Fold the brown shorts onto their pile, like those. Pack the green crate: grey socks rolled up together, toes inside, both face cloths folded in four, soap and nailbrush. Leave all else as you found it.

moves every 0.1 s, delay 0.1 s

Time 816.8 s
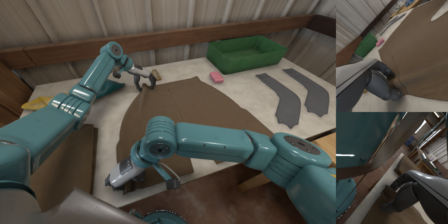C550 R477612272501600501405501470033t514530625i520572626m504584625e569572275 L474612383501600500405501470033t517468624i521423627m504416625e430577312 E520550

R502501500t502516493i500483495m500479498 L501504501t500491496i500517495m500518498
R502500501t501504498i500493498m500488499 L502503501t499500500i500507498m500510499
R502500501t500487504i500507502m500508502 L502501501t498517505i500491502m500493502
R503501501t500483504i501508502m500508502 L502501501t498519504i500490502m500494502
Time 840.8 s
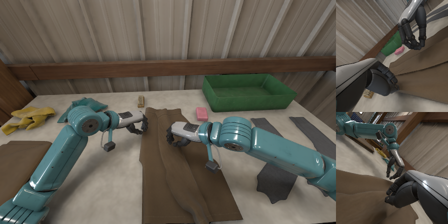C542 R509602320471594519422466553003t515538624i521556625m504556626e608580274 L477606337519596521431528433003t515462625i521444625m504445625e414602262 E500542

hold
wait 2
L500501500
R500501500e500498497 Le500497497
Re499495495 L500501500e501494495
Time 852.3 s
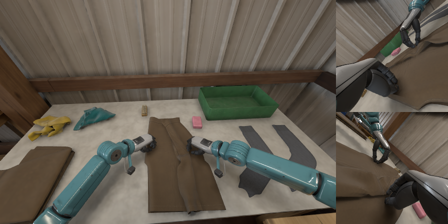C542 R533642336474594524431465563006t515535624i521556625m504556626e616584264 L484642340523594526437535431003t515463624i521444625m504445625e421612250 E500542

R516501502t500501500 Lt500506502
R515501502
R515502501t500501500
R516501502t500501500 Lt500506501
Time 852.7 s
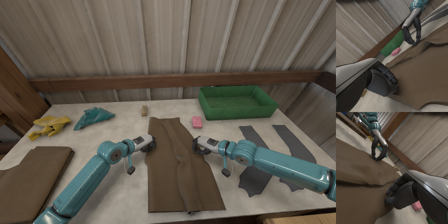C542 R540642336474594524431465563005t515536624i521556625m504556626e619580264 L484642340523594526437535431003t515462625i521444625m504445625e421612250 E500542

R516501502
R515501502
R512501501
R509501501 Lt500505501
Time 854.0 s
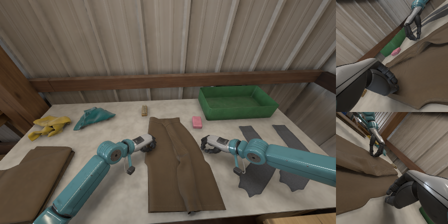C542 R550638337474594524431465564003t515538624i521556625m504556626e624570265 L483642340523594526437534431002t515462625i521444625m504445625e421612250 E500542

R506475500
R504484500 Lt499506501
hold
hold
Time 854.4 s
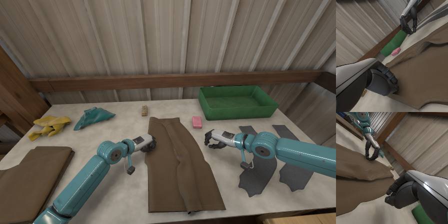C542 R552631337474594523431465564003t515538624i521556625m504556626e627565264 L483642340523594526437534431002t515462624i521444625m504445625e421612250 E500542

Lt499506501
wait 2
R501498498499498499500t500497500i500503500m500503500 L500502499500501500500t499510501i500496500m500496500
R504495495499496498500t500491500i500508500m500509500e502481505 L501499498500502499500t499516501i500491501m500490501
R509491491498494497500t500486500i500513500m500514500e505479500 L502494496501504499500t499523500i500486500m500486500
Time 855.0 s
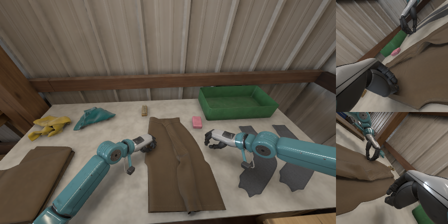C542 R552631336475594522429467562010t515534624i521559625m504559626e627562265 L484641339524594525436535431011t515466624i521440625m504440625e420612250 E500542

R513488487497492496500t500485500i500515500m500515500e508486492 L503489495502506499500t500522500i500489500m500489500
R514486481496489496500 L506487493503508497500t500517499
R514484477496487495500 L512486490503511495500
R512485473496486494500 L518489486503514494500t501497500
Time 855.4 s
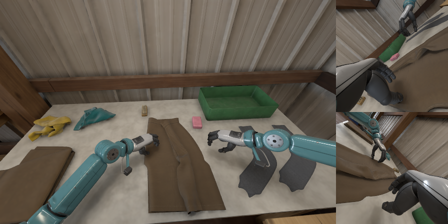C542 R558625328478597514419474552038t515520624i521574625m504574626e631557260 L487637336531592526430540441044t514488624i521430625m504430625e417610251 E500542

R511489473497488493500 L523494483504515493500t501490501
R509492474497489494500 L525499482504515493500t501489501
R507494474497490494500 L526500482504516493500
R507493474496490494500 L527500482504516493500
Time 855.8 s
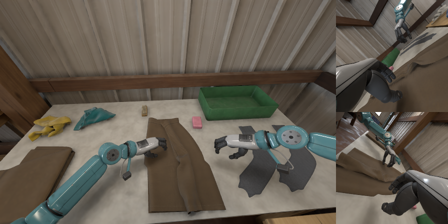C542 R562621317486599507409484539040t515520624i521574625m504574626e634554254 L498635329544587522423550460034t515478625i521430625m504430625e415609253 E500542

R507493473496490493500 L527501483504515492500
R505494471497490493500 L528504485503514493500
R503495468497490492500 L527507488502512494500
R502496473498492493500 L522507491501509495500
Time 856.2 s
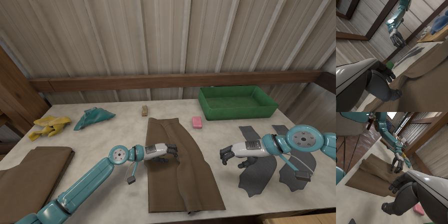C542 R565619304496600501403495525040t515520624i521574625m504574626e636551249 L510636322557581516422559478032t516477625i521430625m504430625e421610255 E500542

R501497481498495495500 L514506495501505497500
R500499490 L507504497501503498500
R499500497499499499500 L503502499
R500500500
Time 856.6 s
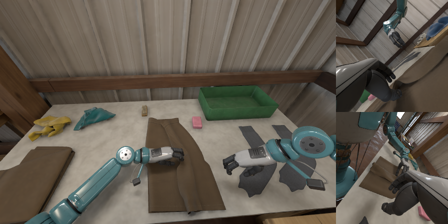C542 R565618299500600500402501521040t515520624i521574625m504574626e637550248 L514638321560579514423562483032t516477625i521430625m504430625e424611255 E500542

hold
R500500500
hold
L501500500
L503500500
L506500500
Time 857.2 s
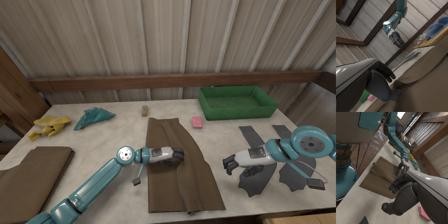C542 R565618299501600500402501521040t515520624i521574625m504574626e637550248 L514638321560579514423562483032t516477625i521430625m504430625e425611255 E500542

L508500499
L511501499
L512501499
L513501499499500501500
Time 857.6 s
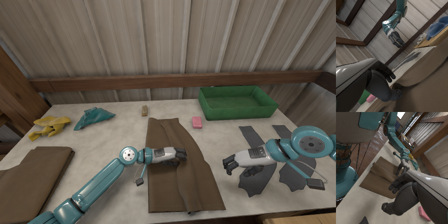C542 R565618299501600499402501521040t515520624i521574625m504574626e637550248 L518638320560579514423562483032t516477625i521430625m504430625e428612256 E500542

L512501499
L512501499
L512500498
L511500498
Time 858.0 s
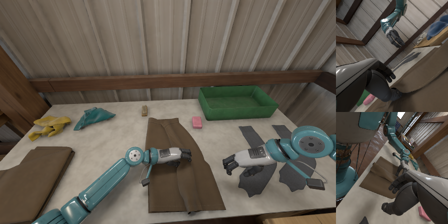C542 R565618299501600499402501521040t515520624i521574625m504574626e637550248 L523639320560579513423561482032t515477625i521430625m504430625e431612257 E500542

L509500498
L507500498
L504500499
L502500500
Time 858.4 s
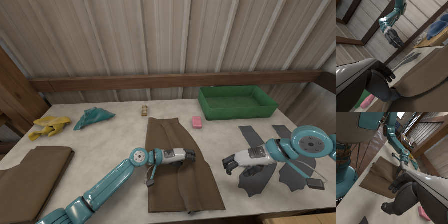C542 R565618299501600499402501521040t515520624i521574625m504574626e637550248 L527638319560579513423561482032t515477625i521430625m504429625e433612257 E500542

hold
hold
Lt500499500
Lt500495500i500504500m500505500
hold
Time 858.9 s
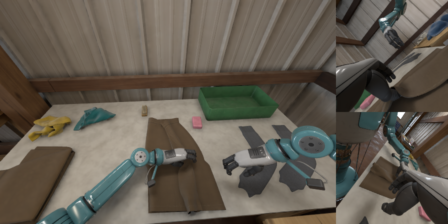C542 R565618299501600499402501521040t515520624i521574625m504574626e637550248 L527638319560579513423561482030t515476625i521430625m504431625e433612257 E500542

Lt500494499i500504500m500505500
Lt500495500i500504500m500505500
Lt500495500i500504500m500505500
Li500504500m500505500
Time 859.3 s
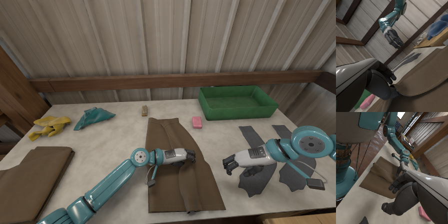C542 R565618299501600499402501521040t515520624i521574625m504574626e637550248 L527638319560579513423561482018t516469625i521436625m504437625e433612257 E500542

Lt500495500i500504500m500505500
Lt500495500i500504500m500505500
Lt500495500i500505500m500505500
Lt500495500i500505500m500505500
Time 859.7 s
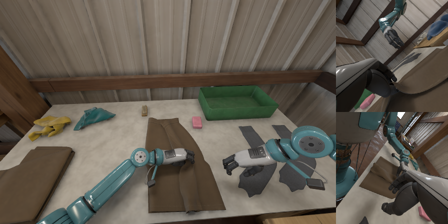C542 R565618299501600499402501521040t515520624i521574625m504574626e637550248 L527638319560579513423561482007t516464625i521441625m504444625e433612257 E500542

Lt499495500i500505500m500505500
Lt499495500i500505500m500505500
Lt500494500i500505500m500505500
Lt500493499i500506499m500506499
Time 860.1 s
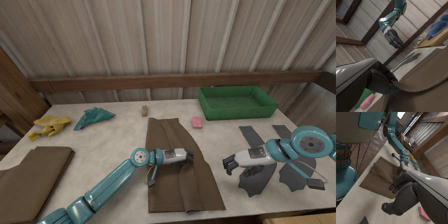C542 R565618299501600499402501521040t515520624i521574625m504574626e637550248 L527638319560579513423561482000t515461626i521446626m504448626e433612257 E500542

Lt500494499i500507499
Lt500495498m500503498
Lt502480493i499512495m501507496
Lt504466485i497520490m501512493
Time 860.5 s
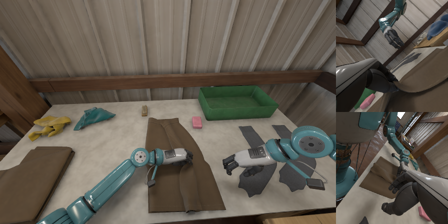C542 R565618299501600499402501521040t515520624i521574625m504574626e637550248 L527638319560579513423561482000t515461626i522448626m504450626e433612257 E500542

Lt505457478i497525486m501515492
hold
Li496524487
Lt506460478
hold
Lm500515491
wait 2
R500500499 L501498500500499501500
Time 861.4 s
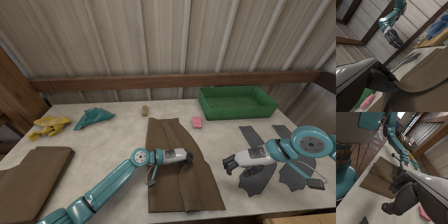C542 R565618299501600499402501521040t515520624i521574625m504574626e637550248 L527638319560579513423561482000t514459625i522449626m504449626e433612257 E500542

R501500498501499500500 L502496500499499503500
R502500496501498500500 L505492500498498507500
R504500495500497501500 L507489500497498511500
R505500494500496501500 L509486500497497514500
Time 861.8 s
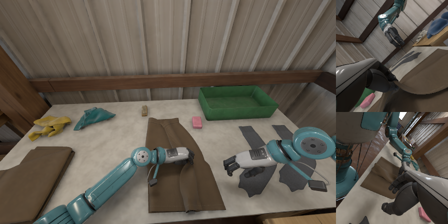C542 R566618298500600500402500518040t515520624i521574625m504574626e637550246 L528636319551585513418553479000t514459625i522449626m504449626e432611260 E500542

R505501493500495500500 L510485501496497515500
R504501492500495500500 L512487501496496515500
R503500493500496500500 L514490502495496515500
R503500494500496500500 L516495502495495516500
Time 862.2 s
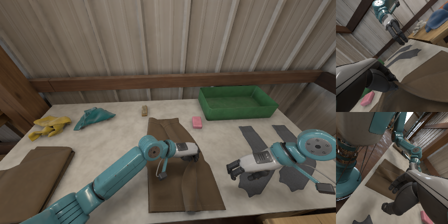C542 R568618295500600501401500512040t515520624i521574625m504574626e637549244 L532631319534594510411535473000t514459625i522449626m504449626e437609265 E500542

R503500494500496500500 L517498502495495516500
R503500494500496500500 L519500502495495515500
R502500494500496500500 L520501502494495515500e532483519
R501500493500496500500 L520505502494496515500e531477522
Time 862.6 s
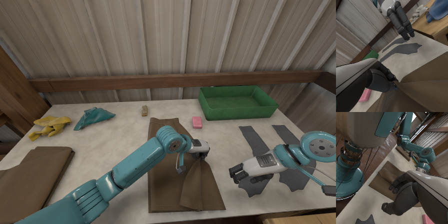C542 R569618293500600501400500506040t515520624i521574625m504574626e638549243 L538631320512599504407512464000t514458625i522449626m504449626e449604273 E500542

R500500493500496500500 L519508503494496515500e529474522
R499500493500496500500 L517511502495496513500e527474518
R498500494499496500500 L514512502495497511500e525477514
R498500496 L510509501497498508500e519482509
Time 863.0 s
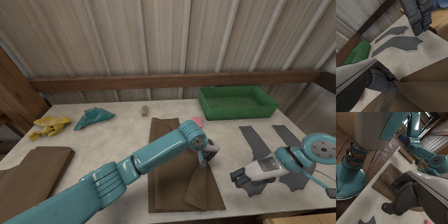C542 R569618289500600500400500500040t515520624i521574625m504574626e638549242 L545636321489599495410488459000t514458625i522448626m504449627e464592282 E500542

R498500498500498500500 L506506501498499505500e512488506
R499500499
hold
L500500500
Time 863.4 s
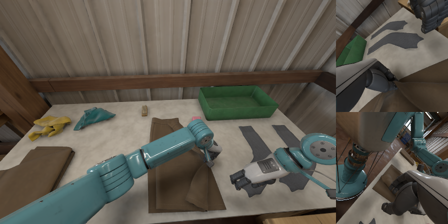C542 R568618289500600500400500498040t515520624i521574625m504574626e638549242 L547637321485599493411483458000t514458625i522448626m504449627e468588284 E500542

hold
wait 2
R501500500 L502502500501500499500t506466482i497521489m501513492
L506504500501500497500t504478491i498514494m500508495e498499501
R502500499500501500500 L511506501503500493500t502499498i499498499m501496498e497499502
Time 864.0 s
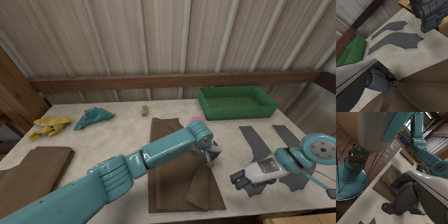C542 R568618289500600500400500498040t515520624i521574625m504574626e638549242 L548638321487599494410485458000t513458625i522448626m503449626e467589284 E500542

R503500499 L517507503505500490500t502512500i499485501m501487500e497499501
R503500498 L524506505506501487500t502520499i499480499m502481499e501497502
R503500498t500503500i500497500m500496500 L527501507506501487500t502527498i498476498m501479499e505493504
R502500498t500505500i500495500m500494500 L520488504504500490500t501518499i499486499m500485499e500489509
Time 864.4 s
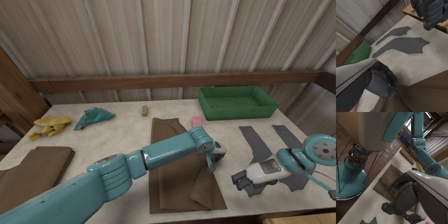C542 R570618288500600500400500499038t515520624i521573625m504574626e638548241 L557640323503600502409503458032t515476624i521429625m505430625e468587285 E500542

Rt500505500i500495500m500494500 L508476498502499494500t500495500i500505500m500505500e490485515
R498502500500501502500t500504500i500495500m500494500 L491473497501498497500t499489501m500511501e477484519
R496504502500503504500t500504500i500495500m500494500 L478477499501496498500t500489500i500511500m500511500e467484519
R494505503500504505500i500495500m500494500 L471483502501495498500t500490500i500510500m500505500e462488516
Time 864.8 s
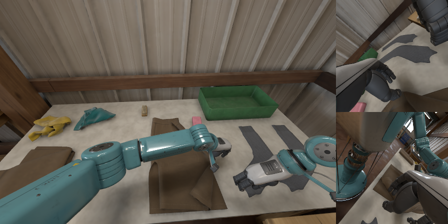C542 R569619288497600500400497501026t515526624i521567625m504565626e638548240 L556630323509599505411510456024t515473624i521433625m504435626e459581292 E500542

R494505503500504505500t500504500i500495500m500494500 L469486502501495497500t500497500i500504500m500506500e462494510
R494505502500504505500t500504500i500495500m500494500 L468487502501495497500t500498500i500504500
R493505502500504505500t500504500i500495500m500494499 L467488503502495497500t500497500i500504500m500506500
R492506502500504505500t500504500i500494500 L466492503502495497500m500505499
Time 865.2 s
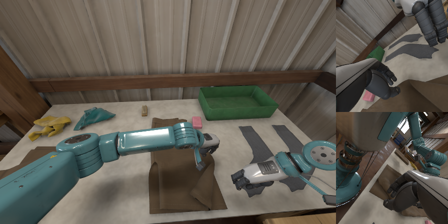C542 R566621289490599501401490507014t515530624i521561626m504558626e638549241 L543624324513599508415515449013t515468624i521440625m504441626e444580294 E500542

R492507502500504505500t500504500i500495500m500498500 L466495502502494497500t500496500i500504500m500503500
R491508502501504504500t500504500 L466499501502494498500t500496500i500503500
R490509501501503504500t500504500 L466503501502494498500t500497499i500502499m500501499
R490509501501503504500t500501500 L465506501502494497500t501488496i500508497m500505498
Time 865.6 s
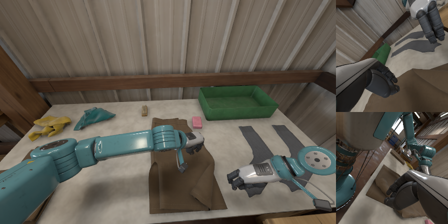C542 R562624290483599502402483512006t516535624i521556626m504556626e638551242 L528624325516598513420521443005t516464624i521444625m504444625e429583291 E500542

R490510501501504504500t500506498i500496498m500498499 L465507500502494497500t500499500i500501500m500501500
R490510501500504503500t500502500i500500499m500500499 L466507500502495497500t500493498i500504499m500502499
R490510502500503503500t500503499i500498499m500499499 L466508501502495497500t500493497i499505498m500502499e469503484
R489510502501503503500t500508498i500496499m500497499 L466509501502494497500t499503501i500498501m500498501e470503482
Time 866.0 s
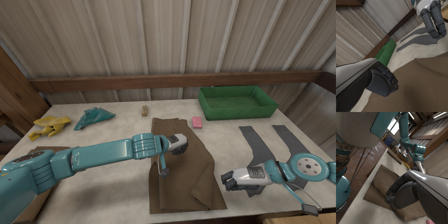C542 R558628291479598503404478517002t516538624i521554624m504555625e637554244 L514626325520597517426526438000t515458622i521447624m504447624e415586284 E500542

R489511501501503503500t501514495i499491497m500495498 L467510500502494497500e472505479
R490515501501503503500t501514495i499491497e496507510 L470514499503494497500t500504502e477508477
R491519501t500495502i500504502m500503502 L474519499503494498500
R493520502500501501500i500504501 L481523500502495498500i500499500
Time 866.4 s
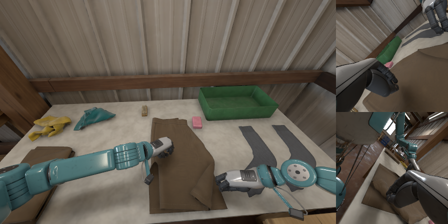C542 R553634291475597506405475520000t515543623i521553625m504552624e635557248 L501632325522595522433531432002t515462624i521445625m504445625e405589275 E500542

R495520501 L488524500502496499500
R497515501m500502500 L493519499501498499500
R498509500 L497511499501499499500
R499504500 L498505500
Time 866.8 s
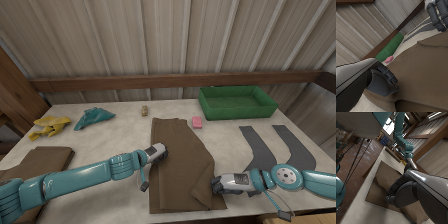C542 R551641292475597505406474520003t515538624i521556625m504556625e634561251 L498640325523594525436534431003t515462624i521444625m504445625e404593269 E500542

hold
hold
hold
R501500499 L501501503
R501501498 L502501506
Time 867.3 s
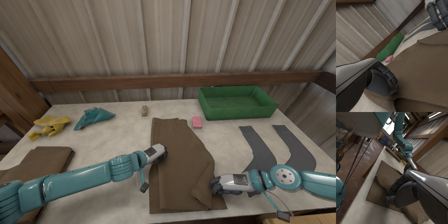C542 R551641292475597505406474520003t515538624i521556625m504556625e634561251 L498640326523594525437534431003t515462624i521444625m504445625e404593269 E500542

R502502496 L504501511
R504502495 L506502516500499500500
R505502494 L507502518
R504502493 L507502517
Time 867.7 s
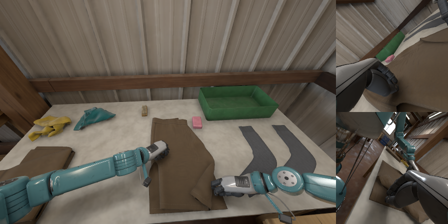C542 R553642290475597505406474520003t515538624i521556625m504556625e634561249 L500641331523594525437534430003t515462624i521444625m504445625e408593272 E500542

R502501495 L505502513
R502501497 L503501509
hold
R501500500501500500500
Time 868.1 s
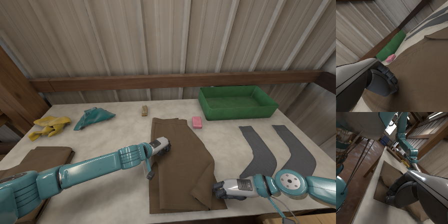C542 R554642288475597505406474520003t515538624i521556625m504556625e635561248 L501641335523594525437534430003t515462624i521444625m504445625e410593275 E500542

R500500500
hold
hold
R500501500
R500502500
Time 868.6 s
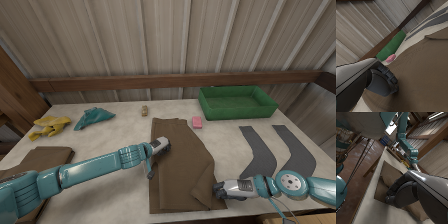C542 R554643288475597506406474520003t515538624i521556625m504556625e635561248 L501641335523594525437534430003t515462624i521444625m504445625e410593274 E500542

R500503500
R500503500
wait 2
R499503500
Rt499497501
hold
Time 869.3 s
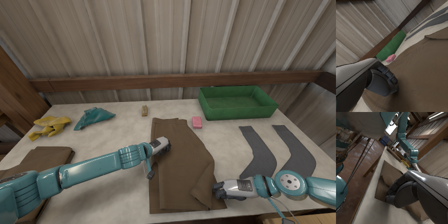C542 R554643288475597506406474520001t515540624i521556625m504556625e635561248 L501642335523594526437534430003t515462624i521444625m504445625e410593275 E500542

hold
Rt500496501
Rt500495501 L500501501t501500501
L500502501
L500503500
L500503500
Rt499494502 Lt500501500
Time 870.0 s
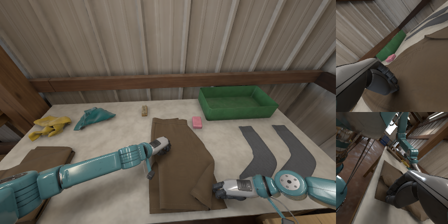C542 R554643288475597506406474520002t515539624i521556625m504556625e635561248 L501642336523594526437534430002t516461625i521444625m504445625e410593274 E500542

hold
Lt499502500
hold
R501503500 Lt499503500
Rt500493501
hold
Rt499493502 L499502500
Rt499493502 L498502500
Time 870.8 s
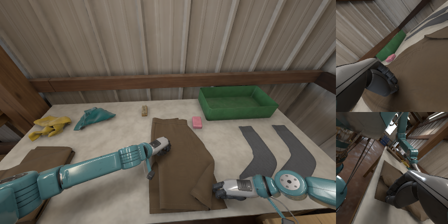C542 R554643288475597506406474520002t515539624i521556625m504556625e635561248 L501642336523594526437534430002t515462624i521444625m504445625e410593274 E500542

Rt499492502 L495502501
L492502501t499503501
L490502501
L490502500
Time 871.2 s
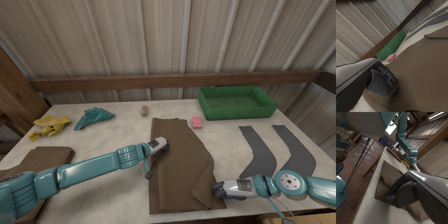C542 R554643288475596506406474520002t515539624i521556625m504556625e635561248 L499642336523594526437534430001t516461624i521444625m504445625e408592274 E500542

Rt499492502 L489502501t498504501
L488502501t498505501
L488502501
L488503501
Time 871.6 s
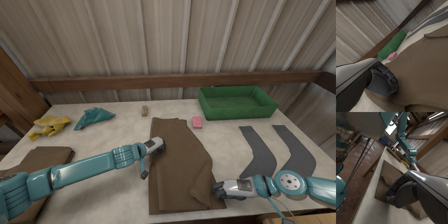C542 R554643288474596506406474520003t515538624i521556625m504556625e635561248 L494642336523594526437534430002t516461624i521444625m504445625e405591273 E500542

Rt499491502 L489502501t497506501
L490502500
L492503500
L495503500t496506501
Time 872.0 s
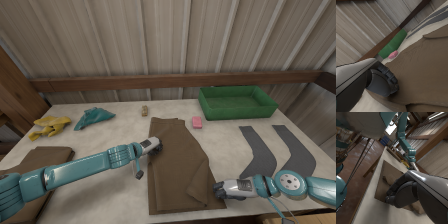C542 R554643288474596506406474520003t515538624i521556625m504556625e635561248 L491642336523594526437535430002t516461624i521444625m504445625e403590272 E500542

Lt496506502
hold
Lt496506502
L498503501
Lt495507501
R501502500 L498501501
R501498500t500490502 L498499500
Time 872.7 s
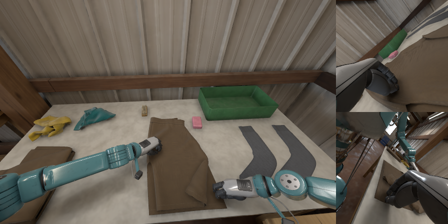C542 R553643288474596506406474520003t515538624i521556625m504556625e635561248 L491642336523594525437535430002t516461624i521444625m504445625e402590272 E500542

R500492500499500501500 L499493498t496507501
R498483500499500503500t500494501 L500486495500500501500
R491480502500500503500t500504499 L503483488500502501500t499502500
R481484503501500503500t500507498 L506486478500504500500t503496499
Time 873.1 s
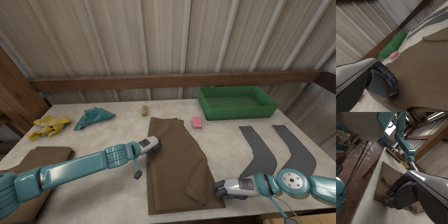C542 R553638288472596505406472521012t515529626i521556625m504556625e635559247 L490638334522594525437534430009t511468625i521444625m504445625e400588271 E500542

R473491504t500507498 L507493470499506500500t503494499
R470495504500500502500 L507497468499506500500
R469496504500500502500t500502500 L508499468500507500500
R469497504500500502500e488502529 L508500467500507500500t501499500
